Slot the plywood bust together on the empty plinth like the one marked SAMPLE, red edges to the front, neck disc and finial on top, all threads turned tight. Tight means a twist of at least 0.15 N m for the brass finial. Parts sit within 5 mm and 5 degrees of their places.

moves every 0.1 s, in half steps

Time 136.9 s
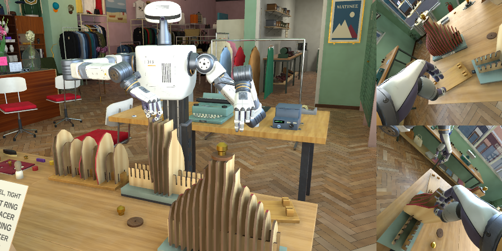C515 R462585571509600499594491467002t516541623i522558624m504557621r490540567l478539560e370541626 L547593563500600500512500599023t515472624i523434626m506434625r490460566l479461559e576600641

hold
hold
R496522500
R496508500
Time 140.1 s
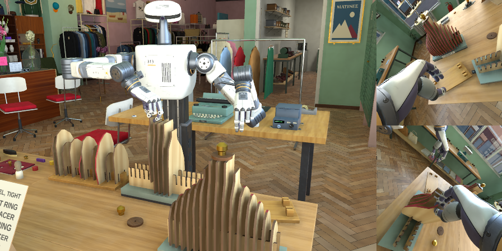C515 R463585570508600499591492460002t516541623i522558624m504558622r490540567l478539560e370539626 L547593563500600500512500599023t515472624i523434626m506434625r490460566l479461559e576599642

R492536504e502504498
hold
R494536502
hold
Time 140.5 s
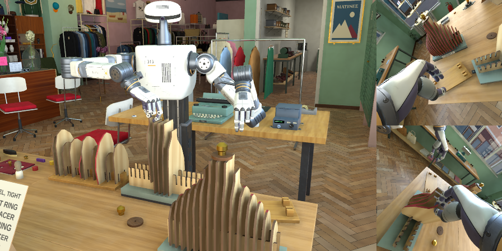C515 R462585571509600497591490460002t516541623i522558624m504558622r490540567l478539560e369539627 L547593563500600500512500599023t515472624i523434626m506434625r490460566l479461559e576600641

hold
R496534500
R496532500
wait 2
R494536502
R494542502
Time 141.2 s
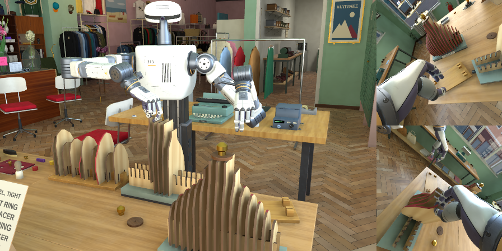C515 R462585571509600497591490460002t516541623i522558624m504558622r490540567l478539560e369539627 L547593563500600500512500599023t515472624i523434626m506434625r490460566l479461559e576600641

R492546504
R492552504
R492552504510500508500
hold
